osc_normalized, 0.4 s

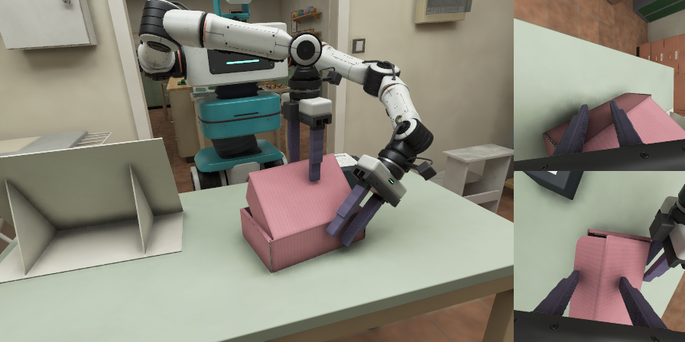R 481 34 962, -4 0 -100, 99 10 -4, 76. L 603 56 848, 8 -70 -71, 8 -71 70, 40. Base. Camera 1078 -258 1230, -89 26 -38, 31 95 -7

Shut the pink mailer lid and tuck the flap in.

[0.053, 0.010, -0.123, 0.003, -0.035, 0.002, -0.17, -0.020, 0.000, 0.000, 0.000, 0.000, 0.000, 0.37, 0.000, 0.000, 0.000]
